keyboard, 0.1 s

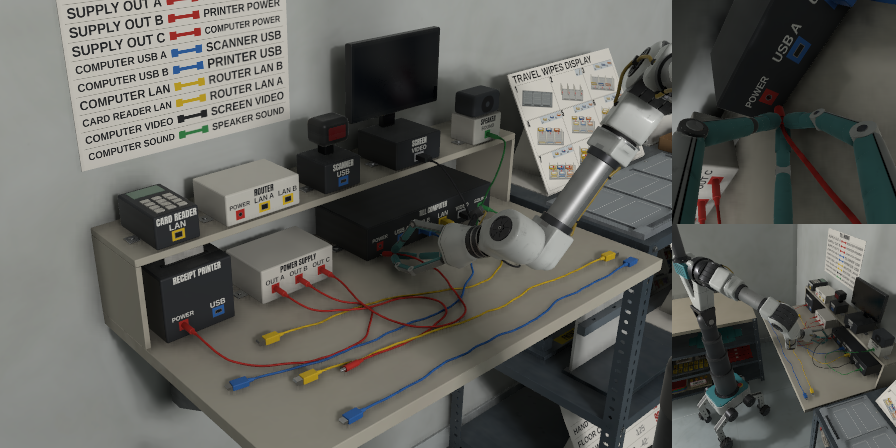R 119 744 1444, -63 45 63, 32 89 -31, 3, tips 0 -10 200, 6 2 200, -6 2 200. Base. Camera 1621, 0 42 91, 100 1 0

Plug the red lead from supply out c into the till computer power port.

> r1 s1 j1 x2
